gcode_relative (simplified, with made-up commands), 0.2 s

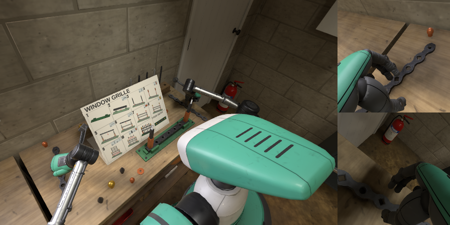R 520 -464 48, 1 2 -100, 7 -100 -2, 39, tips 15 20 124, 24 73 126, 7 74 125, -10 40 66, -21 39 59. L 559 278 95, 22 -19 -96, -59 -81 2, 39, tips 14 -20 124, 24 -74 126, 6 -74 126, -10 -40 66, -22 -40 59. Base. Camera 98 321 815, 41 -57 -71, -71 -69 15

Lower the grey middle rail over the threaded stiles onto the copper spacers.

T2 G91 G1 X9.9 Y16.7 Z-14.9 A3.0 B3.9 C6.8 S39.3
